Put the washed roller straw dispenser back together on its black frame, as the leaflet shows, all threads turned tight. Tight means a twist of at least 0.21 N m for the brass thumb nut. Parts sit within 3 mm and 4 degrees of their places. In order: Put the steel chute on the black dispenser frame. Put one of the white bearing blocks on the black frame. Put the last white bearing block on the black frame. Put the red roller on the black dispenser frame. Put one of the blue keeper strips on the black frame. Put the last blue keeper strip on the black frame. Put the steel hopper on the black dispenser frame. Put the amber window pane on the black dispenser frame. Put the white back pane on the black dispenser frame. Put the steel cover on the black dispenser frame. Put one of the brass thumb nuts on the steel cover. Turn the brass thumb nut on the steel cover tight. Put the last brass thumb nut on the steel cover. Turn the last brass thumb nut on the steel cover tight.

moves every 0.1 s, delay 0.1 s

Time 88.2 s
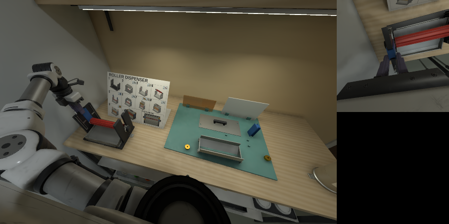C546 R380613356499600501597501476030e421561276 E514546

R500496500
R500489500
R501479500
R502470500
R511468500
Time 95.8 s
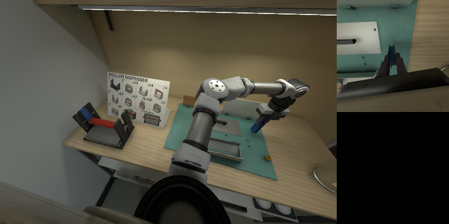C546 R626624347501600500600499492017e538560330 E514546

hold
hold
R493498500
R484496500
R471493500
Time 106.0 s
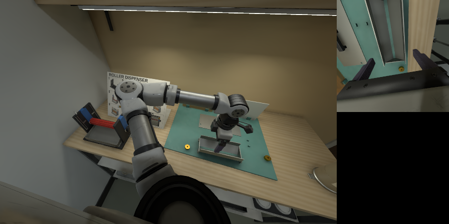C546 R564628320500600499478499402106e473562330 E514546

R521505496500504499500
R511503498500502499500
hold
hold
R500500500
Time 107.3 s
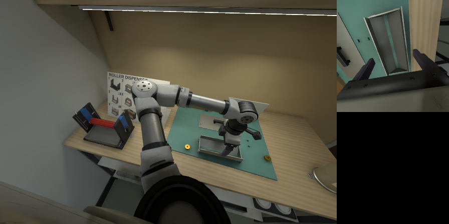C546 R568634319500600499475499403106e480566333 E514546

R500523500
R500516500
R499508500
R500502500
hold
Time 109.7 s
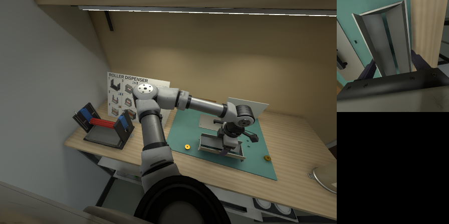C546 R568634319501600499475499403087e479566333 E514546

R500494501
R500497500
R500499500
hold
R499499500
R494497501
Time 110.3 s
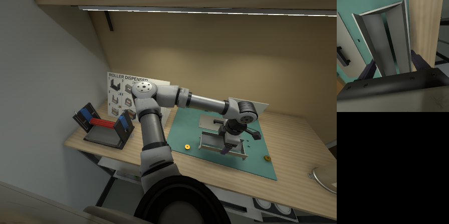C546 R568632319500600499475499403087e479565333 E514546

R485493503
R472487506
R459482509
R450479510
R445477511
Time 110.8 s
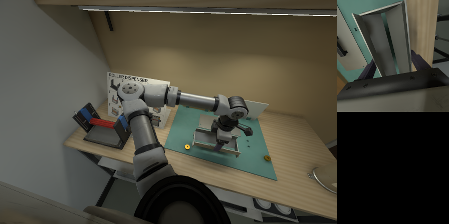C546 R553626322501600500475500403087e460562324 E514546

R442476512
R442475513e450500458
R442475512
R442476512
R442476512500499501500
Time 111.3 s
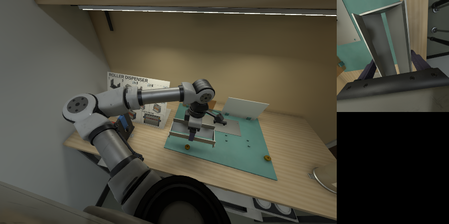C546 R522613328501600500475500403087e434561301 E514546

R442475512
R442475513e478485453
R443476513e482483455
R442476513e488479457
R442477513e491483462
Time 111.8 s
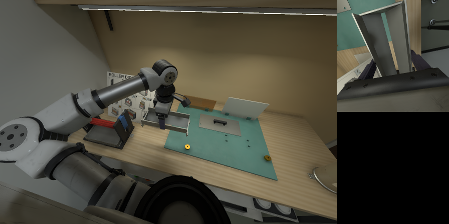C546 R491600335501600500476500403087e423555276 E514546

R441480513e493494471
R440483513e496492474
R439486513e499487476
R439489513e499493483
R439492513500499500500e498501491
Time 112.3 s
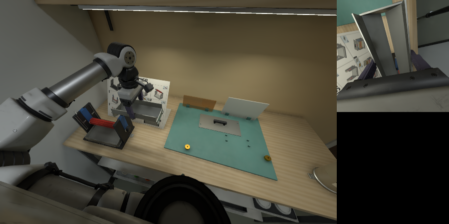C546 R459591342500600500476500403087e420551262 E514546

R438495514
R438497514
R438497514
R441500513
R447505512e504492508
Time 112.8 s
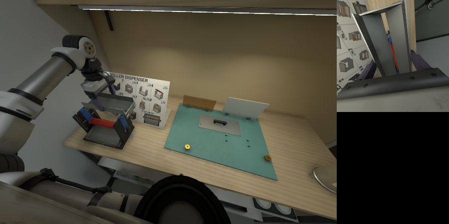C546 R422588349501600500477500403087e420553263 E514546

R461516510e503494505
R476523506e499505502
R489522504e497511501
R497515502
R500508501
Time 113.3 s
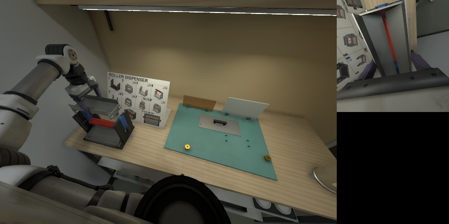C546 R409597352500600500477500403087e420555264 E514546

hold
R500501500
hold
hold
R501499500
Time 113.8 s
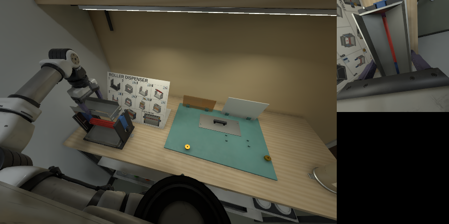C546 R409599352500600500477500403087e419555264 E514546

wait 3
R500500500
R500502500
R501504500
R501505500
R500505499
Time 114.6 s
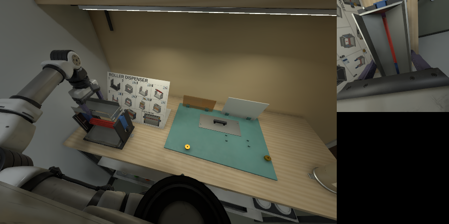C546 R410601352500600500477500403087e419556264 E514546

R499504499
R500504500
R500505500
R500505500
R500504500
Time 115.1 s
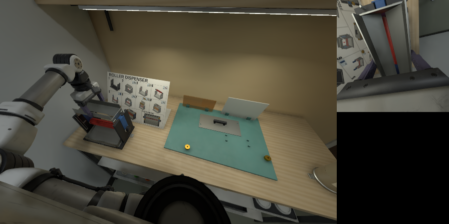C546 R409604352500600500477500403087e419558264 E514546

R500503500
hold
hold
hold
R501504500
R501510500
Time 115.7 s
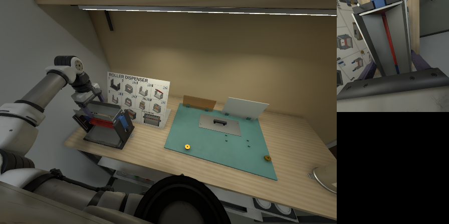C546 R410605352500600500477500403087e419558264 E514546

R500517500
R499522500
R500522500
R500519499
R500513500
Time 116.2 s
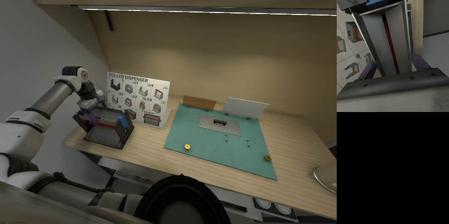C546 R410616352500600500476500403087e417564263 E514546

R500508500
R501503500
hold
R500500500
hold
R500499500
hold
hold
hold
R500500500500500500513
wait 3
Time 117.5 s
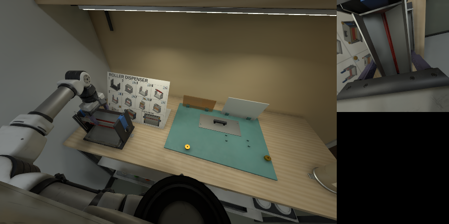C546 R410618352500600501477501403092e417565263 E514546

hold
hold
hold
R500495500
R500488500
R502478500
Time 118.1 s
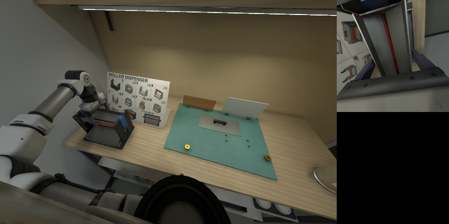C546 R410616352500600501477501403100e417564263 E514546

R505470500
R516468501
R531473501
R546481501
R555487501500500500491
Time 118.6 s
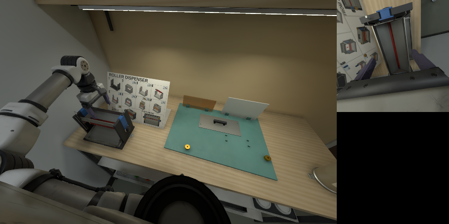C546 R419602353500600501477501403100e419556264 E514546

R558492501500501500500
R558496501500501500480
R559499502
R561500503500501499482
R562501504
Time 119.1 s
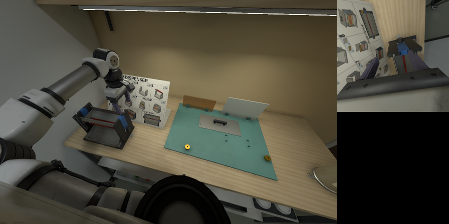C546 R451600353499600501476500403073e422551271 E514546

R561501505500501499489
R560501507
R560501509500501500489
R560502511
R560503513500501499490
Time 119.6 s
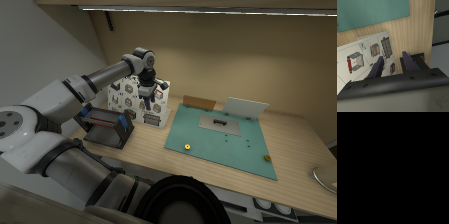C546 R488600358499600500474500403047e431548289 E514546

R558504516
R557505519500501500492
R556507522
R555508526
R553508530
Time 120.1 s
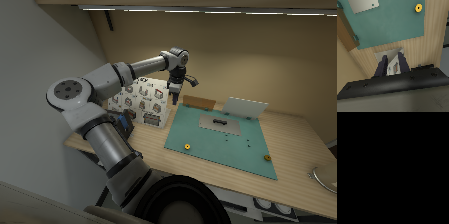C546 R518604369499600500473499404029e450547312 E514546

R550509533501501499500
R548510536
R545510539
R542509542
R537510543
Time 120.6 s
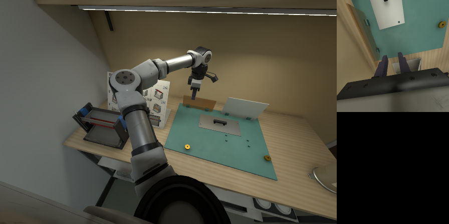C546 R542608387500600500472500404029e478553330 E514546

R528514536501501500500
R519519527
R509519516
R502515507
R499508502
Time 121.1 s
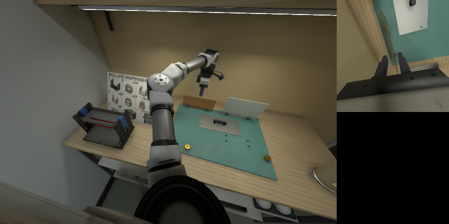C546 R553616402500600500471500404029e493560335 E514546

R499503501
hold
hold
hold
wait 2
R500504499
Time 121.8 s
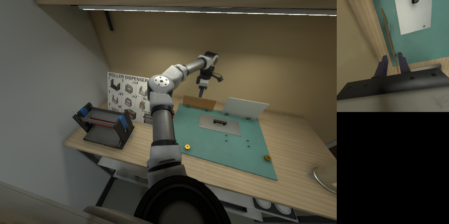C546 R553617402500600501471501404029e493560335 E514546

R500509499
R499515500
R500517500499500500500
R500515500
R500510500
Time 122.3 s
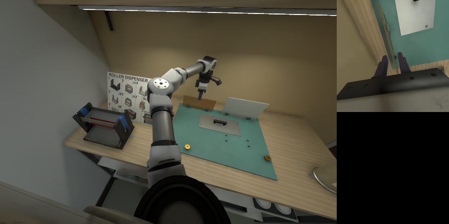C546 R553625402500600500471500404029e493564336 E514546

hold
R500501500
R500500500500500500472
hold
hold
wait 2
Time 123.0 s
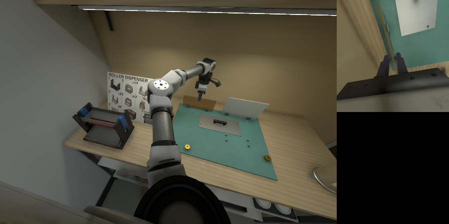C546 R553626402500600500471500404004e492565336 E514546

hold
R500500499
hold
hold
R500495499
R500489499
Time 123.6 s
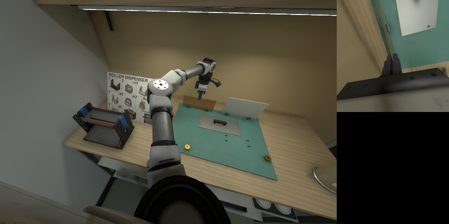C546 R553625402500600501471501404003e492564336 E514546

R500481499
R500478499
R500481499
R500488500
R500494501
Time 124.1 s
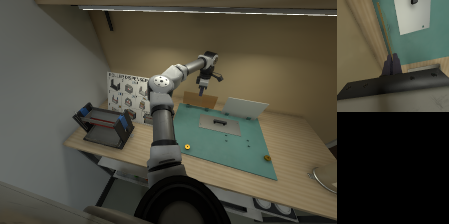C546 R553616402500600500471500404003e493560335 E514546

hold
hold
hold
R499493499
R498486496
R494479485
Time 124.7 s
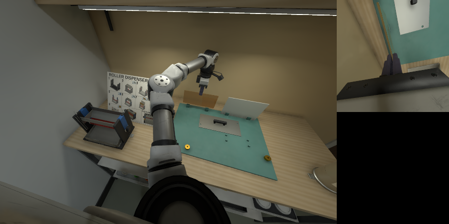C546 R553613401500600500471500404003e493558335 E514546

R488477472
R481479458
R476482449500499500500
R472484446e450479474
R470485446e452489474
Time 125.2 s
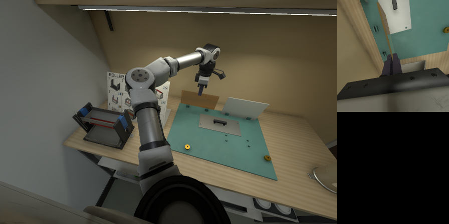C546 R542603379500600501472501404003e470548325 E514546

R468485447e452500474
R465485449498499500500
R462485452
R459485453
R456485456
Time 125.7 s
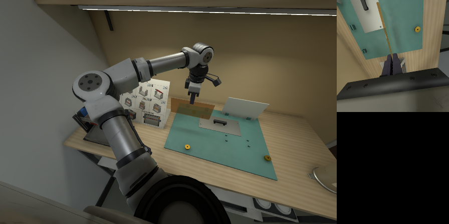C546 R523595351500600500473500404003e446546307 E514546

R453484460499499500500
R450484464
R448485467e467500445
R445485472499499500500e471501443
R443485477e476507446
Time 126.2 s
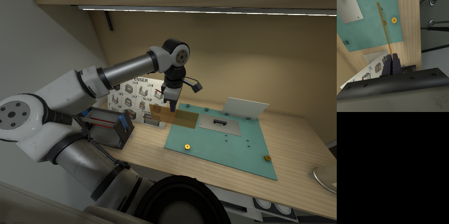C546 R497587332500600500474500403003e427546279 E514546

R441485483e481508449
R439486487e487503450
R438487492499499501500e494492450
R437488496e497495460
R437488502e501492467
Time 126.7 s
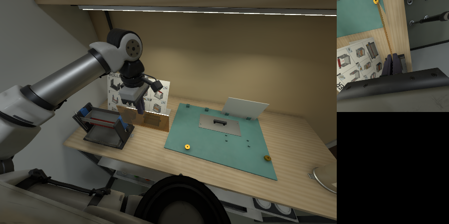C546 R468580326500600499475499403003e421547253 E514546

R437490506500499500500e502492476
R437491509e500499488
R438492512e499503500
R438492516
R440492519e503493512
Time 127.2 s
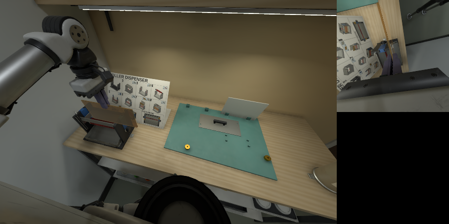C546 R431574331500600499476499403003e421546249 E514546

R444496520e505488514
R449501519501499501500e503494517
R462513515
R476523510
R488521505
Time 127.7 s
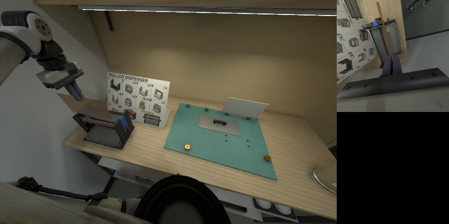C546 R409577339500600499477499403003e421546255 E514546

R496514502
R499507500
R500504500
hold
hold
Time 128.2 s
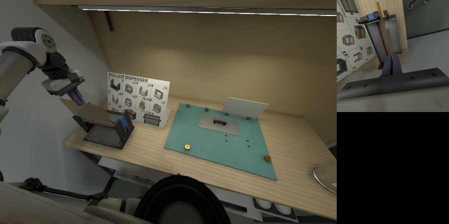C546 R407583340499600499477499403003e420548255 E514546

hold
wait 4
R500504500
R500509500
R500514500
R500519500
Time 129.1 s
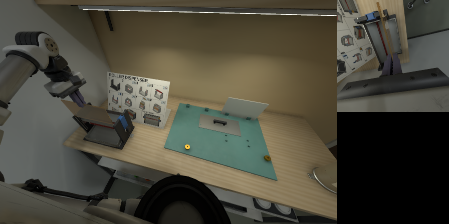C546 R407587340500600500477500403003e420550255 E514546

R500527500
R500534500
R500537500
R500537500
R500531500
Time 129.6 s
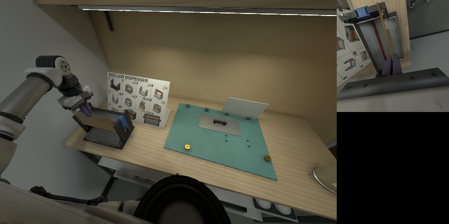C546 R407606340500600500477499403003e417559252 E514546

R500525500
R500517500
R500510500
R500504500
hold
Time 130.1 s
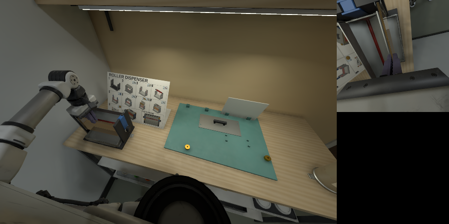C546 R407613340500600500477500403003e416563252 E514546

hold
R500501500499500500513
hold
hold
hold
hold
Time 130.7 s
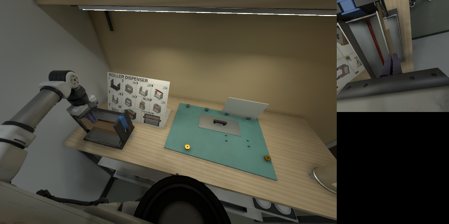C546 R407613340500600499477499403014e416563252 E514546

hold
R500498500
R500491500
R504480501
R511471502
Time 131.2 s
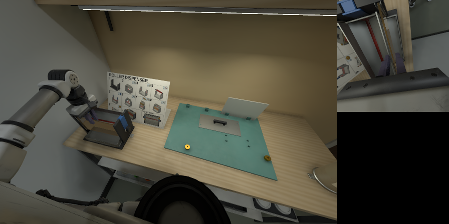C546 R407610340500600499477499403016e417561252 E514546

R524472504
R540482507
R553492509
R560496511
R562497511
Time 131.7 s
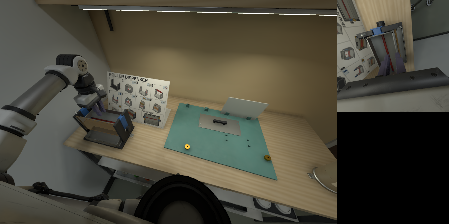C546 R430600344499600499477499403016e418555257 E514546

R563498511501501499500
R563499511501501499503
R563500511
R563500511501501500505
R563500511502501499500
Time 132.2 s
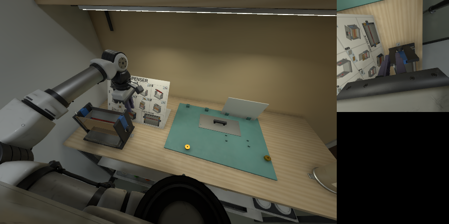C546 R464599350500600500475500403016e423551272 E514546

R563500511502500499506e517489535
R563500512501500499500
R563500511501501499500
R562500511502501499500e524501542
R562500511502501499504e526509545
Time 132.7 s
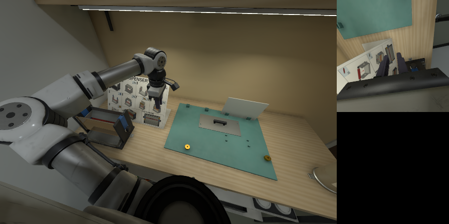C546 R498599357500600502475503403022e434547293 E514546

R563500512502501499500e531504543
R563500511502501499500e536499540
R563499511502501499500e540496537
R563499511502500499503
R563500511502500499500
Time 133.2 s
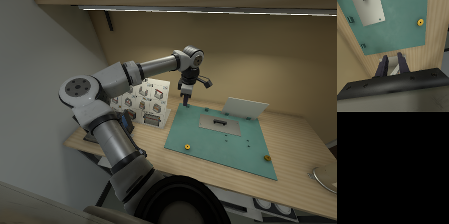C546 R533599363502600505474506404029e455546315 E514546

R562500511502501499500
R562499511
R563500512502501499500
R563500512
R562500511
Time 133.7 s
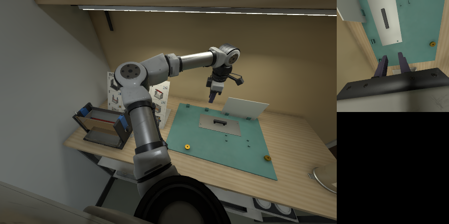C546 R563599369503600508472508404029e484546329 E514546

R562500511
R563499511
R563500512501501500500
R561500512
R559500511
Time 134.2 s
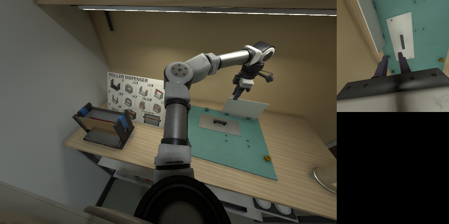C546 R598599375502600508472508404029e520550332 E514546

R551504510
R539512508
R524516506
R510515504
R502511502
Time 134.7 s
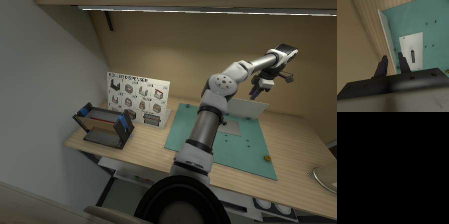C546 R619603379502600508471509405029e543557327 E514546

hold
hold
R500500501
hold
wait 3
R500504501
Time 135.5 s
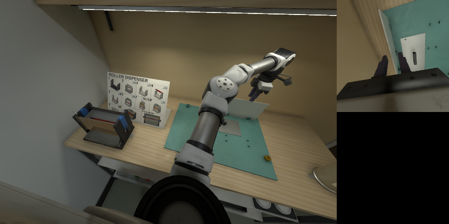C546 R620605380503600509471509405029e542557327 E514546

R500509501
R500515501
R500517502
R500514502
R500510501
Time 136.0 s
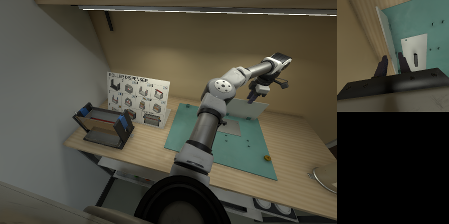C546 R620612381503600509471509405029e542560328 E514546

hold
hold
R500500500500500499471
hold
R500500500500500500500
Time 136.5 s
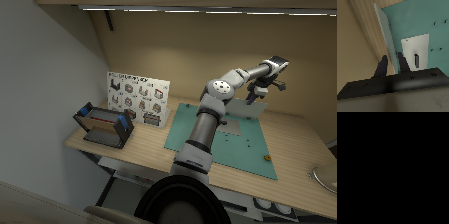C546 R619614381503600509472510405029e541561329 E514546

hold
hold
hold
hold
hold
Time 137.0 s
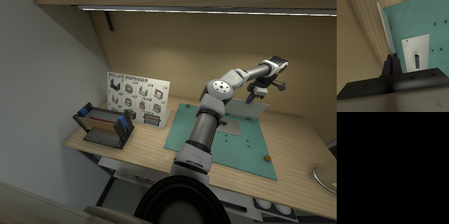C546 R620614381503600509471510405003e541561328 E514546

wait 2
R500495499
R500489499
R500480500
R499477500
R500481500
R500487500
